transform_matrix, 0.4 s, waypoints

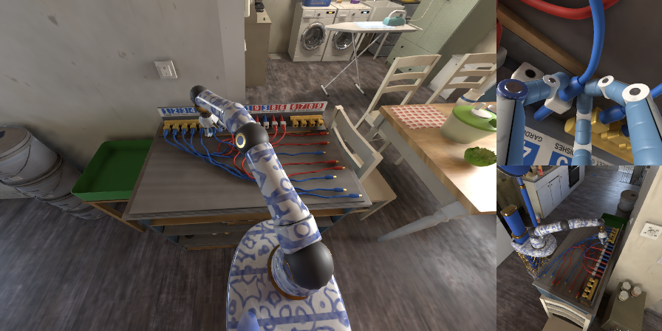R 698 285 59, 28 -2 -96, -12 99 -6, 14, tips 0 -21 145, 9 10 142, -4 9 140. Base. Head -4 53. Camera 14 146 650, 60 -4 -80, -7 -100 0
matrix: -0.952 -0.119 0.282 0.698 -0.131 0.991 -0.023 0.285 -0.277 -0.059 -0.959 0.059; gripper: 0.014; thumb: 0.000 -0.021 0.145; index: 0.009 0.010 0.142; middle: -0.004 0.009 0.140
base: 0.000 0.000 0.000
head: -0.070 0.925

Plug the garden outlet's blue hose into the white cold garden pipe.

matrix: -0.951 -0.121 0.283 0.694 -0.133 0.991 -0.024 0.282 -0.278 -0.060 -0.959 0.070; gripper: 0.012; thumb: 0.000 -0.020 0.144; index: 0.008 0.009 0.142; middle: -0.003 0.010 0.139
